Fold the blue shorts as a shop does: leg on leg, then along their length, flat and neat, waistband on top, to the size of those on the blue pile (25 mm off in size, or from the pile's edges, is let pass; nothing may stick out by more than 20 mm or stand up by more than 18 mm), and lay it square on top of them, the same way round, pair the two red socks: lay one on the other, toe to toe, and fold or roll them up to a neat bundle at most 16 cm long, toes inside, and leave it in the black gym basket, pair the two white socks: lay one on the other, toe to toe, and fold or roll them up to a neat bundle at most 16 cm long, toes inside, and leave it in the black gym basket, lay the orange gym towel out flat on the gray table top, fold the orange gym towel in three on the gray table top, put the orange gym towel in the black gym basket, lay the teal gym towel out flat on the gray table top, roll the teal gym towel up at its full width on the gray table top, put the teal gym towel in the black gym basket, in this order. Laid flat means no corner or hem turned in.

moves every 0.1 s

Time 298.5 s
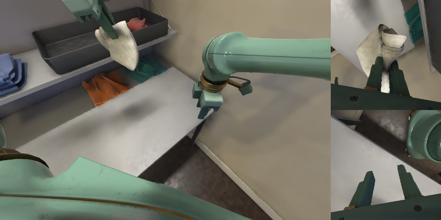C555 R531592307500600500492500400041e595527276 L462538342518592536500464593013e392526305 E517554

L497482502504506500500
L498489501
L500496500501501500500
hold
L500500499500501500500
hold
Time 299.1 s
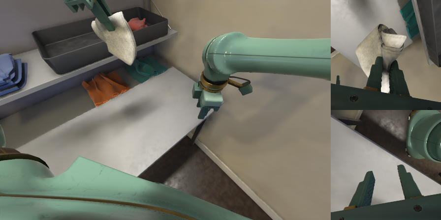C555 R531592307500600500492500400041e594527276 L461535342520591537504461592013e392525305 E517554

hold
hold
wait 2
Le497497497
Le495489493
Le493482489
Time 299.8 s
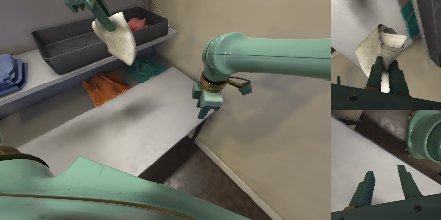C555 R531592307500600500492500400041e595527276 L461535342520591537504461592013e391522304 E517554

Le494482489
Le494484489
Le495484489
L500499500e497482489
Le497482488
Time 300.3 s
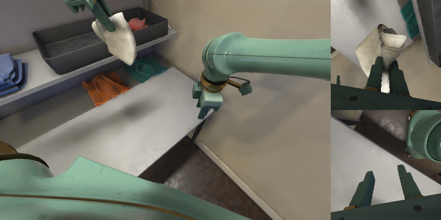C555 R531593308500600500492500400041e595527276 L461535342520591537504462592013e388513298 E517554

L500499499e497483488
Le498483488
hold
hold
hold
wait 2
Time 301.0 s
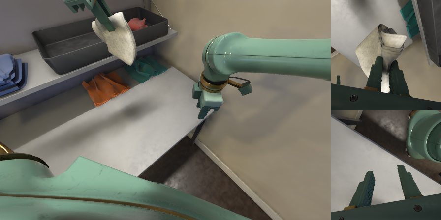C555 R531592307500600500492500400041e595527276 L461535342520591537504461592013e387506293 E517554

hold
L499496507502502500500
L497492514504504500500
L496491518504505499500
L495490520505506499500e500501501
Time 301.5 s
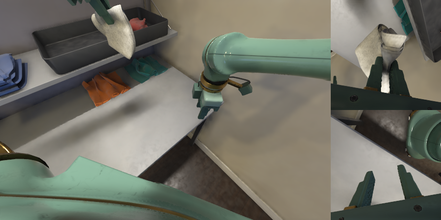C555 R531592307500600500492500400041e595527276 L460532349523589540509457590013e388507294 E517554

L494490523506506500500
L494489524507506500500
L494490526507507499500
L493491528507508499500
L492492529507508499500
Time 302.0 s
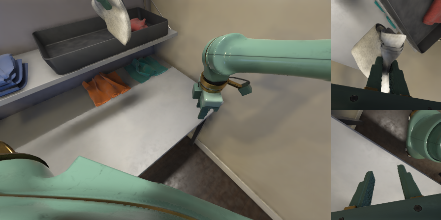C555 R531593308500600500492500400041e595527276 L457527364530584546520447583013e388510296 E517554

L493492530508508499500
L493493531509508499500
L492494533509509499500
L491495534509509499500
L490496534509508499500
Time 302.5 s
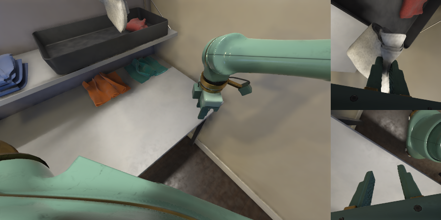C555 R531593308500600500492500400041e595527276 L452524382539576552532436570013e391514301 E517554

L489499535508507500500
L487501538507506500500
L485503540507505499500e515503513
L485505539507505499500
L486507537507505500500
